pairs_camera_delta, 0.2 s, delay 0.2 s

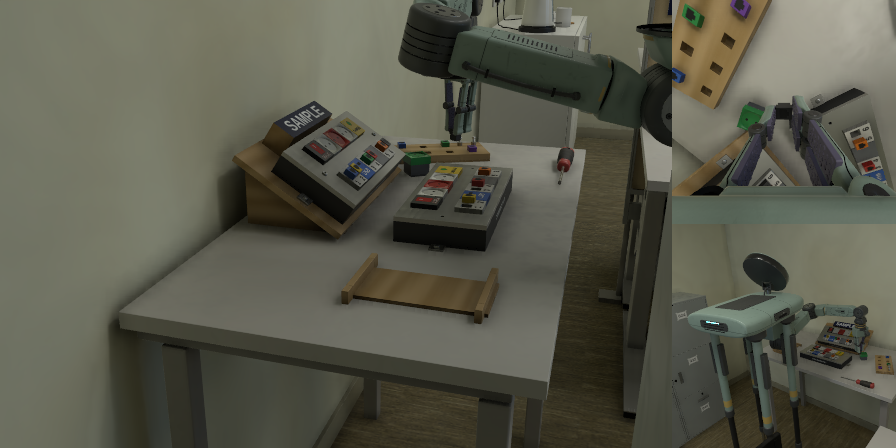R 244 -204 1546, 0 93 36, 65 27 -71, 20. Base. Camera 464, -1 -94 -35

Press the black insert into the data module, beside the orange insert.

position x=+27 y=+29 z=-102 rotation rx=-0.6 ry=-20.7 rz=-8.4 grip=-11 | base forward=+0 left=+0 turn_left=+0.0
